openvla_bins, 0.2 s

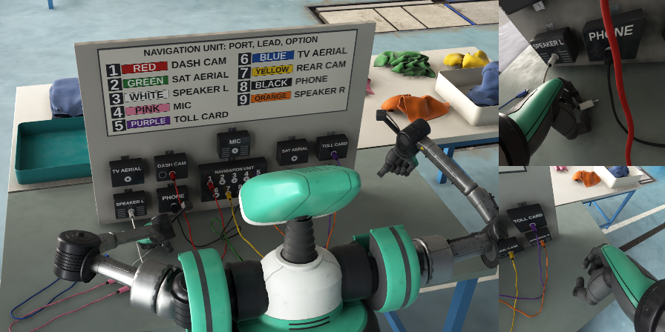R 376 25 1766, -45 73 52, 56 -23 80, 9, tips 18 30 106, 17 65 108, 7 43 74, -10 40 66, -22 39 59. L -260 241 1878, 19 65 74, 74 40 -54, 12, tips 17 -28 106, 18 -66 108, 6 -44 74, -10 -41 66, -22 -39 60. Base. Camera 1272, 3 -82 -57

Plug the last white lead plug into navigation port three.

128 128 128 128 128 128 26 128 128 128 128 128 128 128 128 128 128 128 128 128 128 128 128 129 129 128 128 128 32 128 128 128 128 128 128 128 128 128 128 128 128 128 128 128 128 128 128
